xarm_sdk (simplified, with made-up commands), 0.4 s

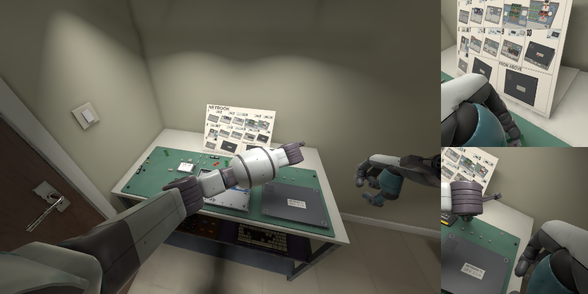R 481 -325 317, -10 12 -99, 99 -7 -11, 12, tips 24 35 133, 26 81 135, 8 54 93. L 788 -107 68, 23 -17 -96, -56 -83 1, 2, tips 21 -42 154, 24 -73 155, 9 -55 82. Base. Head 13 41. Camera 131 17 722, 74 17 -65, 22 -98 0
right.set_servo_cartesian([481.3, -325.3, 317.3, -173.6, -6.1, 85.1])
right.set_gripper_position(87)
right.move_thumb(24.0, 35.2, 132.9)
right.move_index(26.0, 81.0, 135.1)
right.move_middle(8.4, 54.3, 93.3)
left.set_servo_cartesian([788.5, -107.2, 67.7, 179.2, -16.8, -33.9])
left.set_gripper_position(12)
left.move_thumb(21.0, -41.6, 153.7)
left.move_index(24.4, -72.8, 155.2)
left.move_middle(8.8, -54.6, 82.0)
base.move(0.0, 0.0, 0.0)
head.move(12.8, 40.9)

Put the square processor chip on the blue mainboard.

right.set_servo_cartesian([481.2, -324.4, 317.9, -173.6, -6.0, 85.1])
right.set_gripper_position(86)
right.move_thumb(24.6, 35.8, 133.1)
right.move_index(25.8, 81.1, 134.4)
right.move_middle(8.4, 54.3, 93.7)
left.set_servo_cartesian([750.5, -29.4, 89.8, 178.3, -17.2, -48.6])
left.set_gripper_position(0)
left.move_thumb(22.1, -50.2, 151.7)
left.move_index(25.5, -65.3, 153.4)
left.move_middle(8.8, -55.0, 81.3)
